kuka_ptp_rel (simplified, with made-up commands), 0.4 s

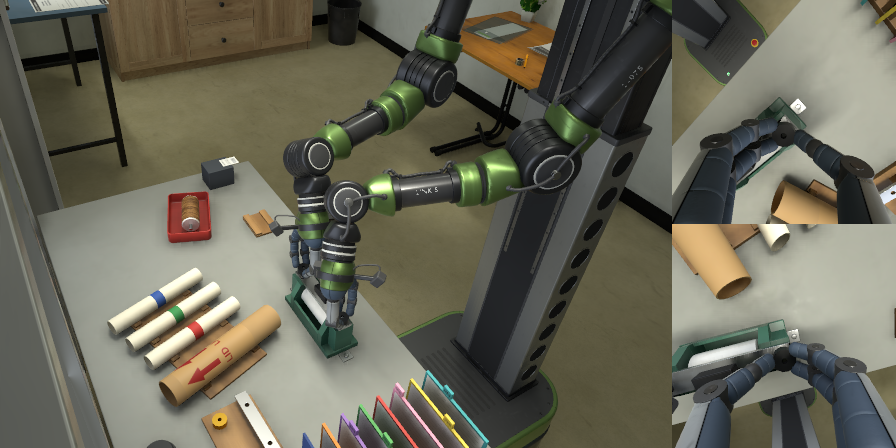R joints -13 12 74 33 -70 102, 556 -74 96, 8 -10 -99, -15 -98 9, 14, tips 0 -18 144, 12 14 146, -12 14 146. L joints -23 19 64 -35 -74 -111, 559 76 96, -14 2 -99, 75 65 -9, 15, tips 0 18 145, 12 -16 146, -12 -13 146. Torso joints 825. Base. Camera 1002 669 921, -44 -64 -63, -85 52 7

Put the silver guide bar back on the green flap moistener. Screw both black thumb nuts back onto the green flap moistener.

R: PTP_REL {A1 -2.88, A2 -1.18, A3 1.40, A4 -13.53, A5 9.72, A6 28.34}
R: GRIP(0.0)
L: PTP_REL {A1 1.33, A2 -3.34, A3 4.55, A4 9.53, A5 10.41, A6 -24.50}
L: GRIP(0.0)
L: SET_index({index_x 0.0, index_y 1.4, index_z -0.2})
SET_base({forward 0.3, left 0.1, turn_left 0.00})
